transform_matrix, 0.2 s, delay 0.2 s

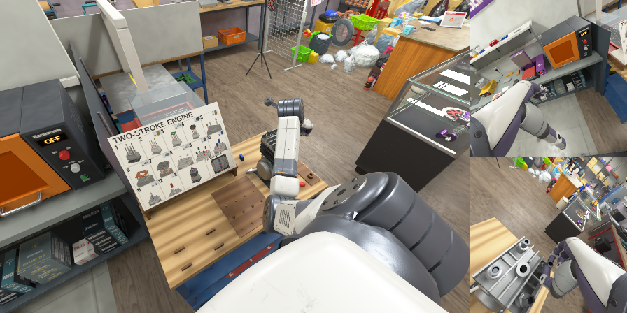R 401 -667 242, 1 1 -100, -1 -100 -1, 1, tips 22 37 106, 18 60 108, 7 45 63, -10 41 57, -22 41 51. L 395 468 514, 0 -17 -98, -100 -1 0, 96, tips 15 12 123, 21 -106 124, 4 -106 125, -13 -107 122, -28 -104 102. Base. Head -44 47. Camera 107 -54 815, 49 -48 -73, -70 -72 0
right matrix: 1.000 -0.007 0.013 0.401 -0.007 -1.000 0.006 -0.667 0.012 -0.006 -1.000 0.242; gripper: 0.001; thumb: 0.022 0.037 0.106; index: 0.018 0.060 0.108; middle: 0.007 0.045 0.063; ring: -0.010 0.041 0.057; little: -0.022 0.041 0.051
left matrix: 0.006 -1.000 0.002 0.395 -0.985 -0.006 -0.173 0.468 0.173 -0.001 -0.985 0.514; gripper: 0.096; thumb: 0.015 0.012 0.123; index: 0.021 -0.106 0.124; middle: 0.004 -0.106 0.125; ring: -0.013 -0.107 0.122; little: -0.028 -0.104 0.102
base: 0.000 0.000 0.000
head: -0.770 0.819

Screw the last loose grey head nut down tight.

right matrix: 0.596 -0.803 0.007 0.403 -0.803 -0.596 0.008 -0.665 -0.003 -0.010 -1.000 0.242; gripper: 0.000; thumb: 0.022 0.064 0.083; index: 0.026 0.030 0.082; ring: -0.010 0.043 0.056; little: -0.021 0.041 0.051
left matrix: 0.005 -1.000 0.002 0.395 -0.985 -0.006 -0.173 0.466 0.173 -0.001 -0.985 0.514
